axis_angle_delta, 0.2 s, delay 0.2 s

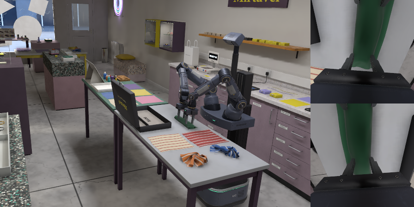R 446 -60 889, 8 0 -100, 100 0 8, 44. L 452 79 889, 8 0 -100, -100 0 -8, 50. Base. Camera 1746 2031 1774, -43 -85 -30, -90 43 4

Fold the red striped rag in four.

right position: 0.8 0.1 1.0; rotation: 0.02 -1.00 -0.01 6.0; gripper: 3.8
left position: 0.8 0.0 1.1; rotation: 0.05 -1.00 -0.02 5.7; gripper: 4.4
base: 0.0 0.0 0.0
